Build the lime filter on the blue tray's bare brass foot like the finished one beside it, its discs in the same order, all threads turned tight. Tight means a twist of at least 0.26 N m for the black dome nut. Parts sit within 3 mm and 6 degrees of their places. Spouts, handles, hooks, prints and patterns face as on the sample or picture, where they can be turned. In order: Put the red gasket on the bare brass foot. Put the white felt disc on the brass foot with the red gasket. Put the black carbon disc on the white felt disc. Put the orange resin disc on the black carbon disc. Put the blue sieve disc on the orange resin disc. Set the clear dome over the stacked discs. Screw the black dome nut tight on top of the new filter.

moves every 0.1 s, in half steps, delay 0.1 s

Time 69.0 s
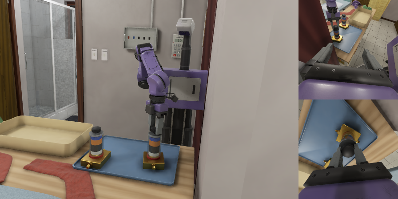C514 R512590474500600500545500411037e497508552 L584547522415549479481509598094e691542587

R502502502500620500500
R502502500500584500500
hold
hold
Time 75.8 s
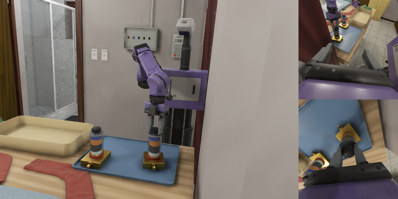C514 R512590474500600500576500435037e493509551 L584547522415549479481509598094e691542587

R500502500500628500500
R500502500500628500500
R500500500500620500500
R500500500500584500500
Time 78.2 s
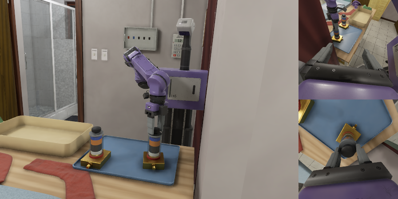C514 R512590474500600500556500583048e479517549 L584547522415549479481509598094e691542587

R500500500500372500500
R500500500500372500500e473532493
R500500500500372500500
R498500500500374500500
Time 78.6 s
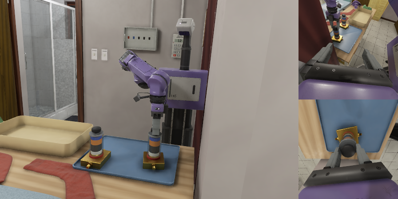C514 R512590474500600500480500598048e474522547 L584547522415549479481509598094e691542587

R498500500500374500500
R500500500500372500500e479534492
R502500500500372500500
R500500500500372500500
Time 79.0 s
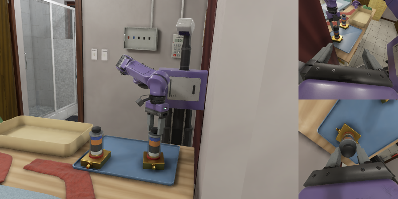C514 R512590474500600500416500555048e470528546 L584547522415549479481509598094e691542587

R500500500500372500500
R500500502500372500500e485534495
R500500502500372500500
R500500500500372500500
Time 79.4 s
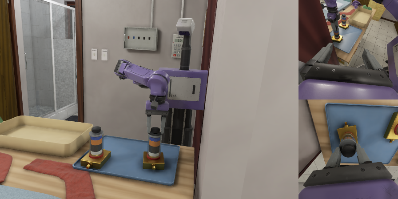C514 R512590474500600500402500479048e468533545 L584547522415549479481509598094e691542587

R500500500500372500500
R500500500500380500500e493530495
R500500500500416500500
hold
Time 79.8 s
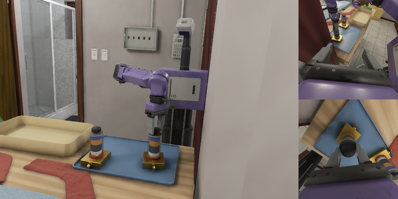C514 R512590474500600500440500420048e467538544 L584547522415549479481509598094e691542587

hold
hold
hold
R500500500500528500483
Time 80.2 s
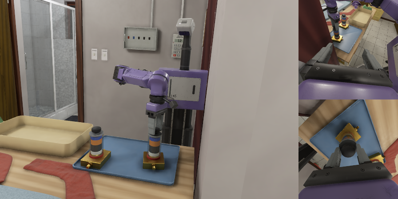C514 R512590474500600500444500417048e467539544 L584547522415549479481509598094e691542587

R500500500500556500500
R500500500500590500500
R500500500500612500500e505476505
R500502500500624500492
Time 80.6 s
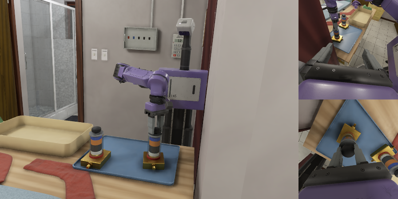C514 R512590474500600500413500451037e468535545 L584547522415549479481509598094e691542587

R500504500500626500500
R500506500500628500500
R500508500500628500500e509476506
R500510500500628500500e509478506
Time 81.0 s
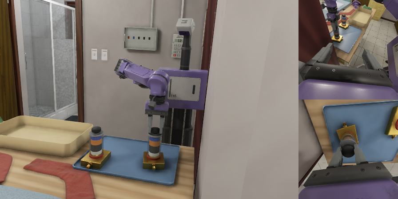C514 R512590474500600500404500527037e470530546 L584547522415549479481509598094e691542587

R500510500500622500500e509480506
R500512500500598500500
R500512500500572500500
R500512500500552500500
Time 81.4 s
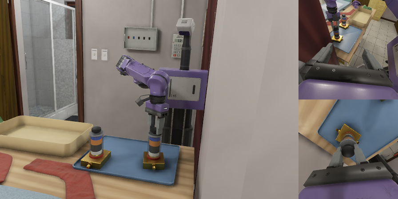C514 R512590474500600500439500579037e472526546 L584547522415549479481509598094e691542587

R500512500500544500500
R500514500500542500500
R500514500500540500500
R500514500500540500500
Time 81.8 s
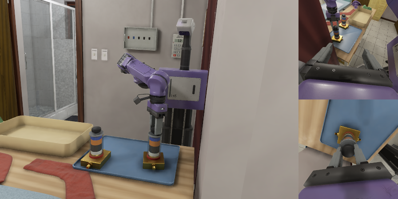C514 R512590474500600500463500593037e473524547 L584547522415549479481509598094e691542587

R500516500500540500500
R500516500500542500500
R500516500500542500500
R500516500500542500500
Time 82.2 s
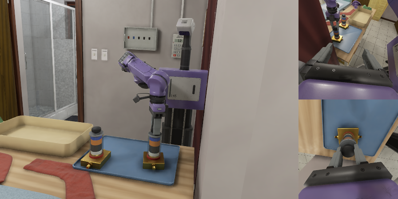C514 R512590474500600500489500599037e475522547 L584547522415549479481509598094e691542587

R500518500500546500500e502498502
R500520500500570500500e508492502
R500520500500598500500e514486503
R500522500500618500500e522480504
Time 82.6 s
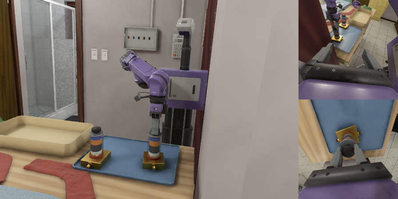C514 R512590474500600500530500596037e477520548 L584546522415549479481509598094e691542587

R500522500500624500500e525478507
R500522500500612500500e525480507
R500522500500600500500e524482505
R500522500500590500500e522486504
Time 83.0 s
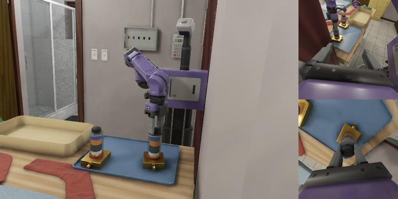C514 R512590474500600500585500553037e481515549 L584546522415549479481509598094e691542587

R500522500500586500500e522486504
R500522500500584500500e522488504
R500522500500584500500e524488503
R500522500500584500500e524490503
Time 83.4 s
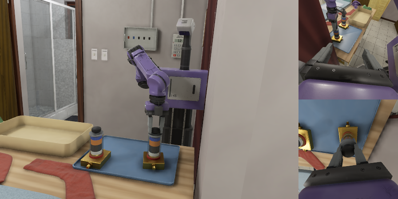C514 R512590474500600500600500503037e486513550 L584546522415549479481509598094e691542587

R500522500500584500500e526490503
R500522500500584502500e526492503
R500522500500584502500
R500522502500584500500
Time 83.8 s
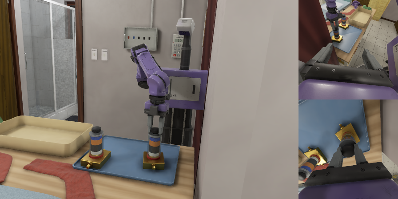C514 R512590474500600500588500452037e490511551 L584547522415549479481509598094e691542587

R500522502500584500500
R500522500502584500500
R500522500502584500500
R500522500502584500500
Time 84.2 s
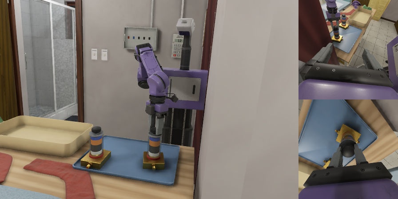C514 R512590474500600499552499414037e495509551 L584546522415549479481509598094e691542587

R500522500502586500500
R500522500502586500500
R500522500502580500500
R500522500502554500500
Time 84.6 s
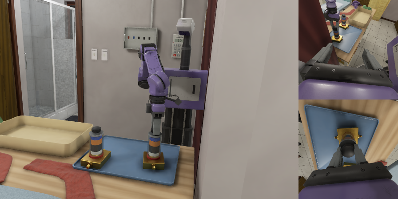C514 R512590474500600499502499400037e501508552 L585546522415549479481509598094e691542587

R500522500502526500500
hold
hold
hold
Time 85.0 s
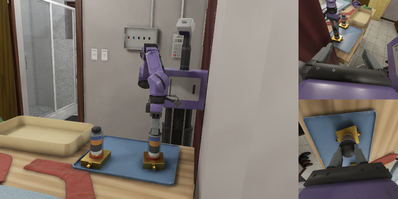C514 R512590474500600499489499401037e502508552 L584546522415549479481509598094e691542587

R500512500502484500511
R500504500502464500500
R500496498500428500500e469498500
R500490500500396500500
R499494504500376500500
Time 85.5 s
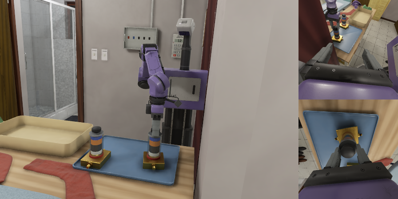C514 R512591473500600500517500401048e498508552 L584547521415549479481508598094e691542587

R499498504500370500500
R500500500500370500500
R500500498500370500500
R500502500502370500500
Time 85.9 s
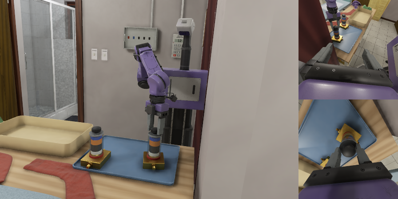C514 R512590474500600499583500444048e491510551 L584547522415549479481509598094e691542587

R500500502502370500500e455522491
R500500502500370500500
R500500500500370500500
R500500500500370500500
